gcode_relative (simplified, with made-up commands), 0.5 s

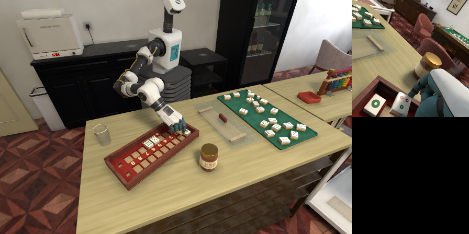R 555 -508 79, 12 19 -97, 99 -1 12, 21, tips 15 22 125, 15 71 125, 7 45 62, -10 42 56, -22 41 51. Base. Camera 951 -983 611, -53 61 -60, 77 64 -3

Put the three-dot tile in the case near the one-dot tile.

G91 G1 X-4.8 Y-18.9 Z-29.4 A0.2 B0.0 C-3.4 S5.2
